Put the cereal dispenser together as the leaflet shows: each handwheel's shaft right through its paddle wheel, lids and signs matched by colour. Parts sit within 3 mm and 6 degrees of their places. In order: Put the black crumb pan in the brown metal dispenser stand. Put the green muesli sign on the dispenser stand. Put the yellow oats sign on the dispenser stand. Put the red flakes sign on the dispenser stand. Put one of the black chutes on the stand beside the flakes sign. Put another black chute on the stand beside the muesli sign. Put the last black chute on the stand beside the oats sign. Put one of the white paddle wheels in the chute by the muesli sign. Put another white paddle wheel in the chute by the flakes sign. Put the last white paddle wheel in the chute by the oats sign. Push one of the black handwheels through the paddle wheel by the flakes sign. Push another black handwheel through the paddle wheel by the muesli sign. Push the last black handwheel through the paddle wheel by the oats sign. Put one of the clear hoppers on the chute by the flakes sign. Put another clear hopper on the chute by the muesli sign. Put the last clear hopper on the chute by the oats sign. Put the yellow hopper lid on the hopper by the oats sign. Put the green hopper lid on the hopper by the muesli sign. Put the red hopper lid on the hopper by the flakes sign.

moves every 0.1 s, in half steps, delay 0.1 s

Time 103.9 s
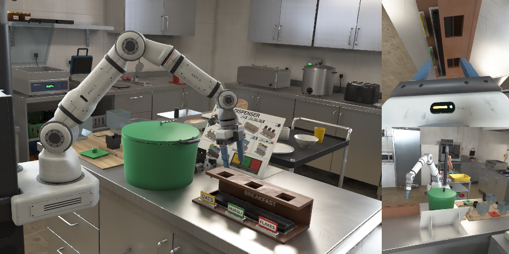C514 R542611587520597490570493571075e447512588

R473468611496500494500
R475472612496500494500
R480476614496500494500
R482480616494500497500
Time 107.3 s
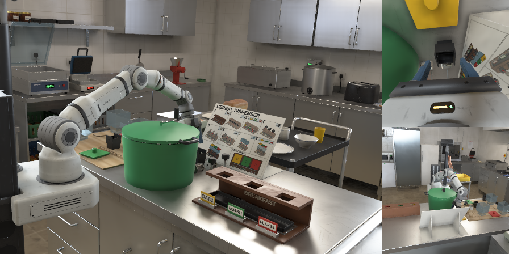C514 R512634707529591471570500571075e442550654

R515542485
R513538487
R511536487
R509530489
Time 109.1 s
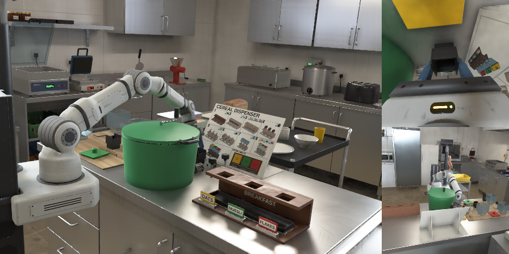C514 R516645703529591471571500571058e446554654

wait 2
R502484498
R505468494
R514452481
R523444464
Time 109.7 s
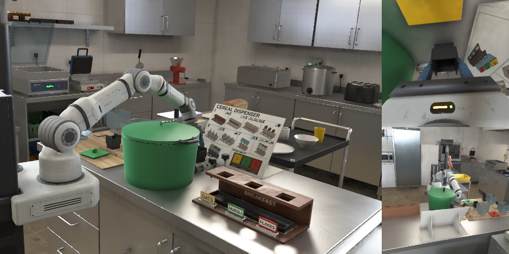C514 R517640702529591471570500571058e445551652

R534432447500502502500
R541422434
R548422422498502502500
R551432413
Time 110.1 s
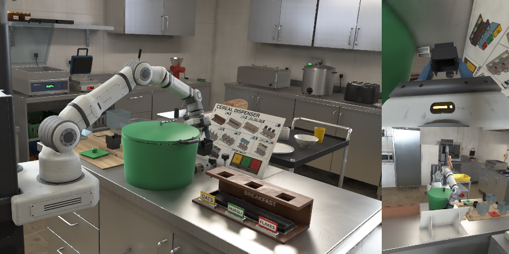C514 R524626689528592471571501570058e447542644

R552444407
R552456403
R550466403
R548476408
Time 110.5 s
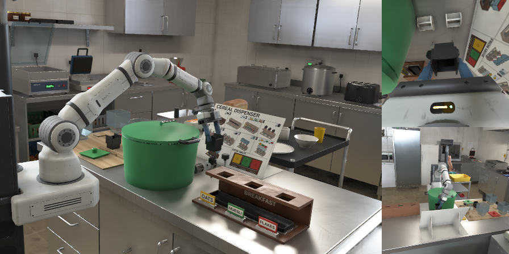C514 R535617670527592471571501570058e450534633

R540484424
R531488439
R529490439
R534490429
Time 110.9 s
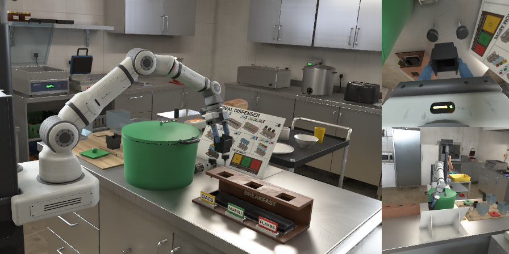C514 R542614657528591470571501570058e453531625

R541492410
R546490400
R549492393
R549492391
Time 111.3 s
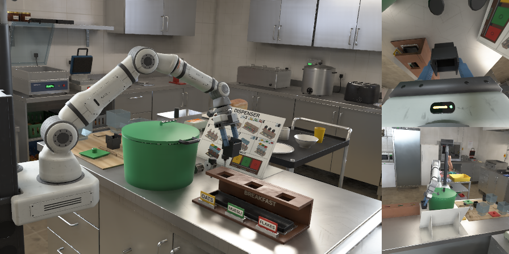C514 R551613637528591470571501570058e456528616

R547494390
R547494390500500498500
R545496392
R543498396
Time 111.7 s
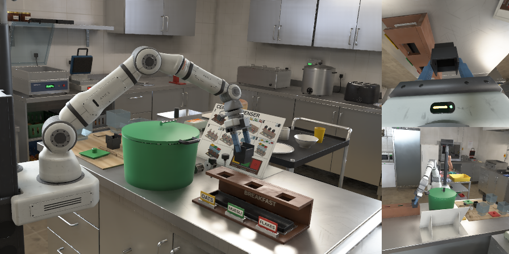C514 R560612615528591471571501570058e460528606

R537500411
R530500425
R526500432
R528498425
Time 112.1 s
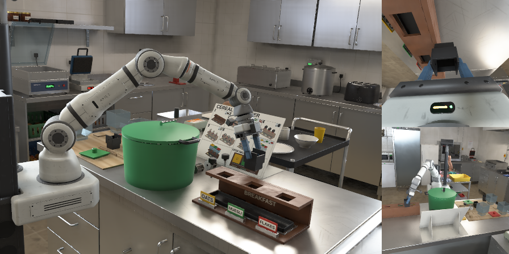C514 R566612599528591471571501570058e464530598

R535500411
R541500398
R545500390
R545500388
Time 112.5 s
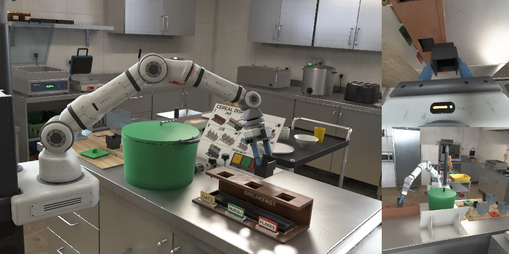C514 R574612580528591471571501570058e469534589

R541500390500498498500
R539500394
R535502411
R526506430
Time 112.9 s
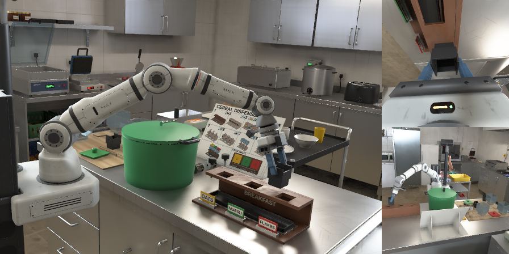C514 R582612559529591471570500571058e474542579

R516512456
R508514475
R503512490
R502508496
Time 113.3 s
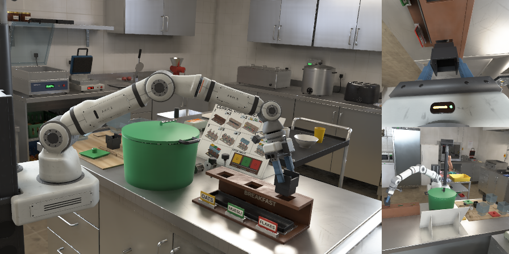C514 R584615553529591471570500571058e476546576

hold
hold
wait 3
R500504500
R502510500
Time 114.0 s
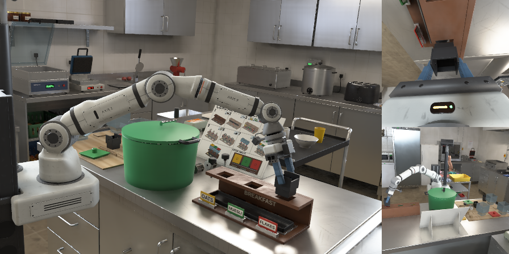C514 R584616553529591471570500571058e476546576

R502514500
R500514500
R498518500
R498524500
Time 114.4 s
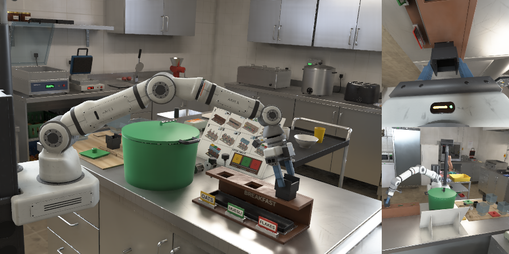C514 R585619553529591471570500571058e477547576

R500528500
R500524500
R500518500
R500510500
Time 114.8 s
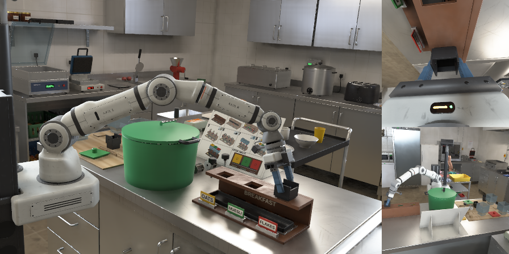C514 R585624553529591471571500571058e478549576

R500506500
hold
hold
R500502500500500500500
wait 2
R500502500500500500514
R500502500500500500510
hold
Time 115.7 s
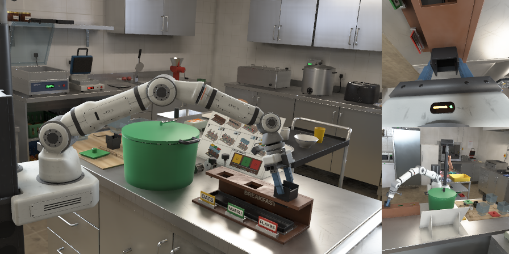C514 R585624553529591471571500571058e478549576

hold
hold
hold
R491474507
R481450518
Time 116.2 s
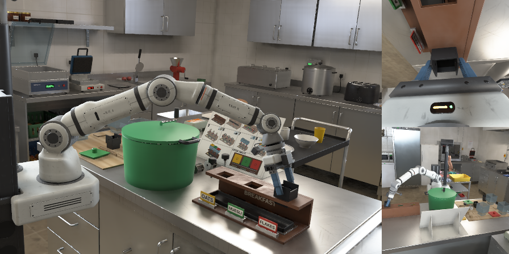C514 R585625553529591471571500571068e478549576

R467434531500496500500
R452440544502492504500
R429450566503486506500
R409460584503482510500
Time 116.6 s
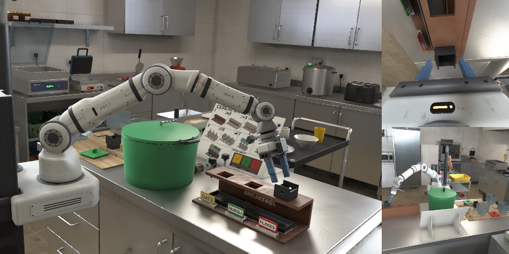C514 R577613560529592473568500573068e469534580

R394466595503478510500
R392470598503476512500
R392472598503474512500
R392474598505476510500
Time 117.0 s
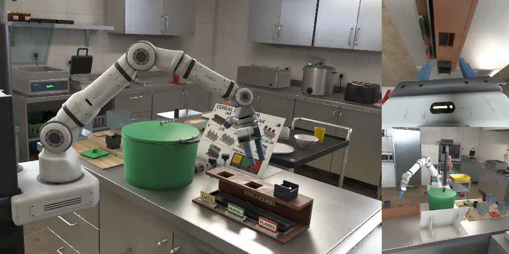C514 R557607578528594479556503583068e453517587

R392474598505476510500
R392472598505476510500
R392472600505476510500
R392474600505476508507
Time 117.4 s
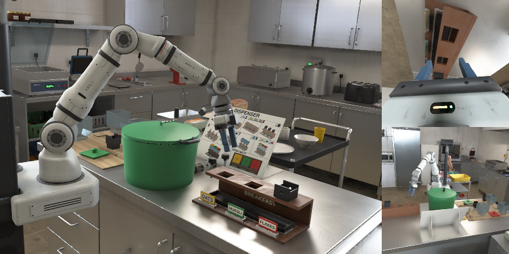C514 R536601598525596486541503591068e436506592

R392474600505474508500
R394474599505474508500
R396474599504476506500
R400476595504478506500
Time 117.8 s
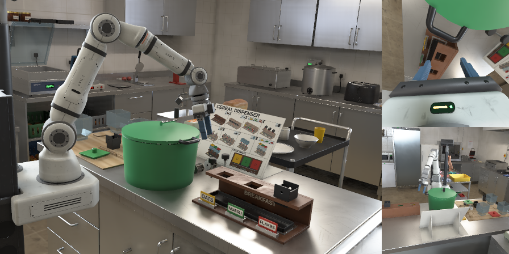C514 R514596617523597492524502597075e420499594

R411478584502480504500
R426482571502484504500
R444488553502488504500
R456490544502490502500
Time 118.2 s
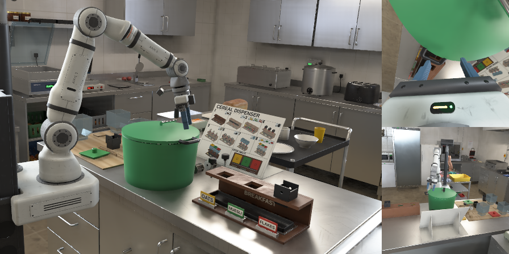C514 R497592633522597497512501599075e410496595

R450490550502488502500
R433488566502484502500
R413490586502480502500
R402492597502478502500
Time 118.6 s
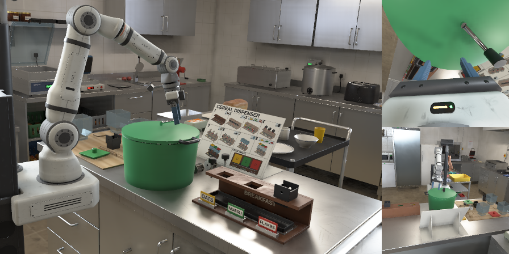C514 R486590644522598500502500600075e404495595

R399498605502476502500
R399504607502474502500
R405512606502474502500
R412516600502476502500
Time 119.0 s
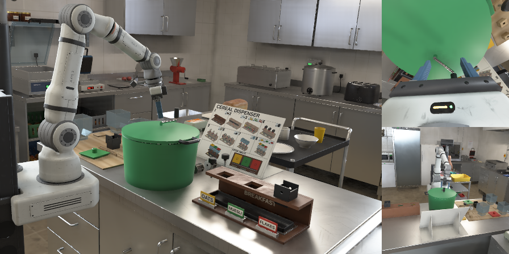C514 R468590662521598503488499599075e401495597

R427520587500480502500
R442518571500484502500
R454516554500488502500
R462516547500490502500
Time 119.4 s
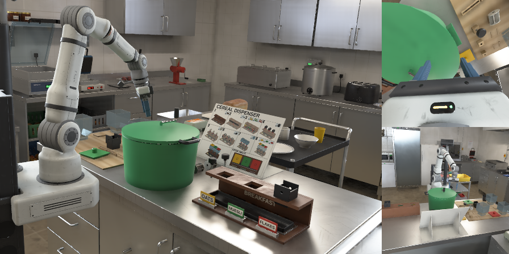C514 R452594681520598506473499596075e400497605

R453522558500486502500
R436532578500480500500
R422542595500476500500
R414548602500474500500
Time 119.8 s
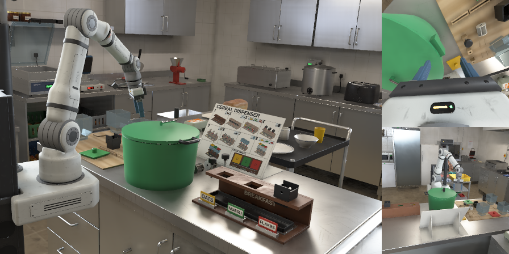C514 R442599694519598508463500593075e400500615

R415554604500474500500
R414560602500474500500
R414566600502472500500
R416570598502472500500
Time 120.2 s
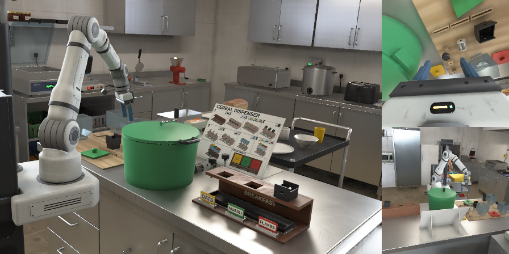C514 R425610715517598510447501585075e397507632

R420572593502474500500
R427566587502476500500
R452544554502484500500
R482516522
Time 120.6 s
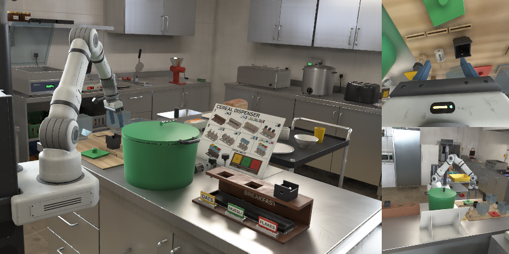C514 R409623733516598513433501574075e393517647

R500500502
hold
hold
hold
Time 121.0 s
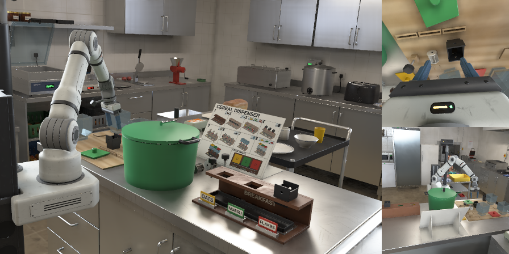C514 R409624734516598514432500573075e393518647

hold
R502498498
hold
hold
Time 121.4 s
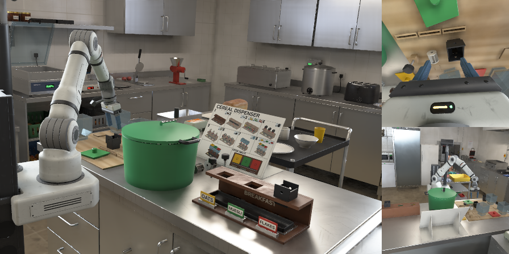C514 R409624733516598514432500573075e393517647

hold
hold
R482518520500494500500
R467534537500488500500
R467540539500488500500
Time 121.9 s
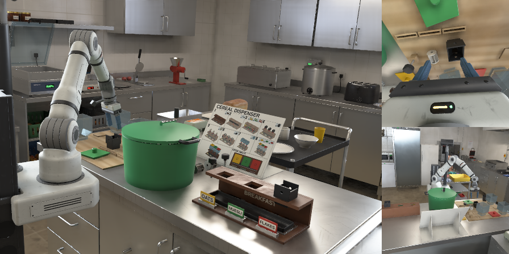C514 R407626735515598515430500572075e392520650

R484530525
R497518508
R500510504
hold
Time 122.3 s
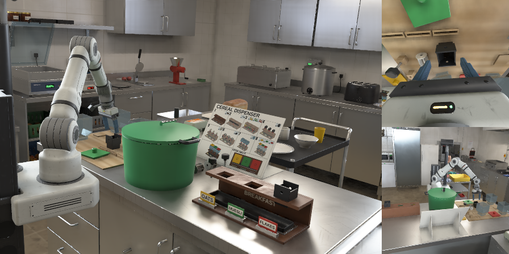C514 R404632740515598515428500569075e391524654

R500502500
hold
hold
hold
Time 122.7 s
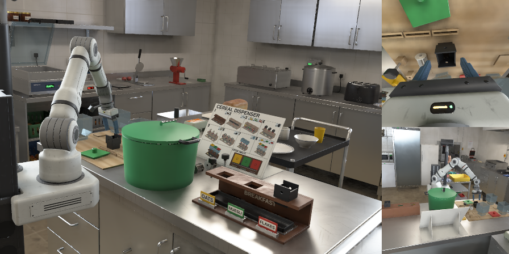C514 R404632740515598516428500569075e391524654

hold
R502520504500498500500
R503540510
R505552512
R507546509
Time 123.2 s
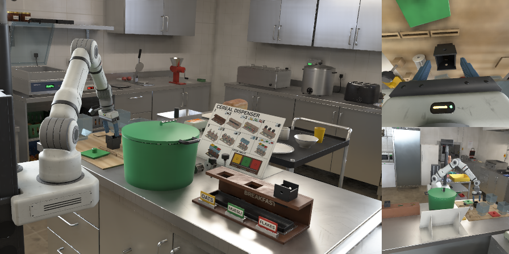C514 R404637742514598516427500568075e392526656

R506540505
R506536505
R503524506
hold
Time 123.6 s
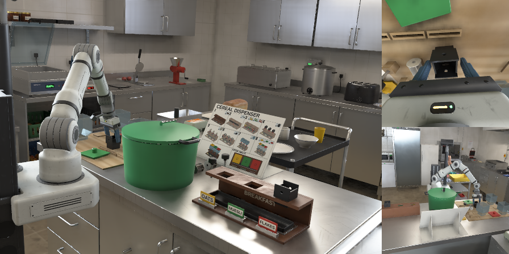C514 R405646743514598515427500568075e392532661

R500498500
R500498498502500500460
R500500500500500500460
R500500500500500500460
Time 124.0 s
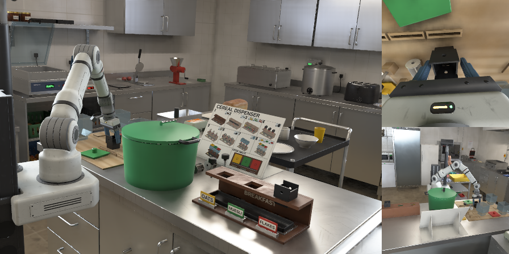C514 R405646743514598516427500568074e392532661

R500498500
R500498498500500500460
R500498500500500500460
R500500500500500500490
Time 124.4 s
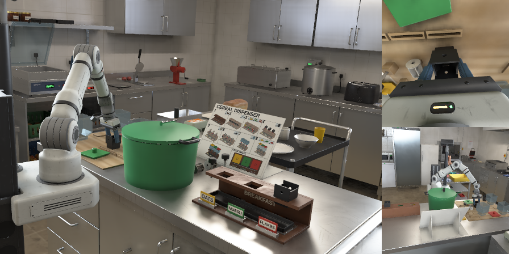C514 R405646743514598516427500568057e392532661

R500500500500500500490
R500500500500500500490
R500498500
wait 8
R500486498
R503470494
R514456481
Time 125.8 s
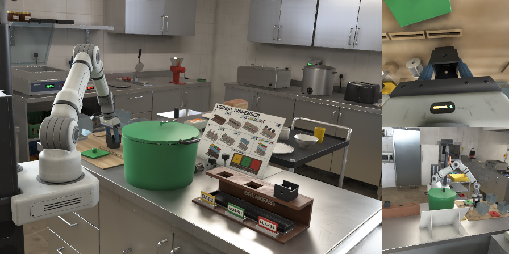C514 R405644743514598516427500568057e392531661

R527448462
R543430440
R556414423
R563406414498502500500
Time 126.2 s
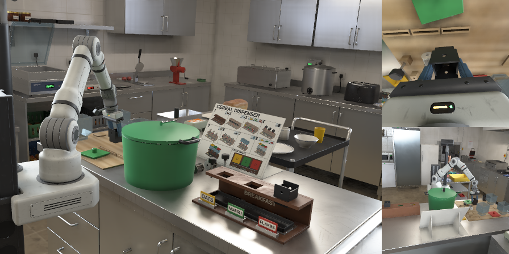C514 R413630732514598516427499568057e396519648

R565404412
R565404412
R567402410
R569404410498502500500
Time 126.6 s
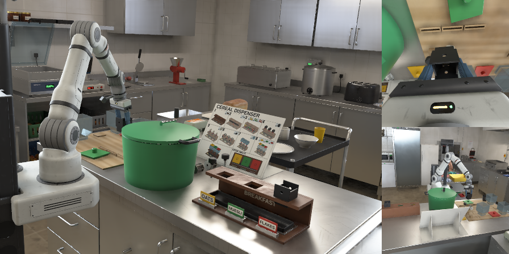C514 R426611714514598516427499569057e399505629

R571408410
R574414407
R578420405
R584428402
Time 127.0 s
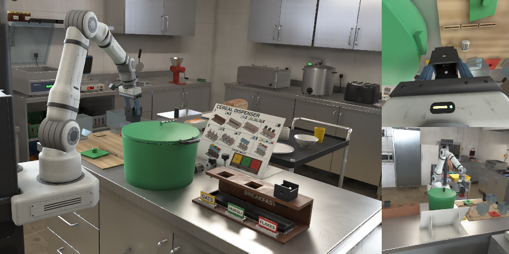C514 R440594696514598516428499569057e399498610

R586438402498502500500
R586450406
R579464415
R565476434500500498500
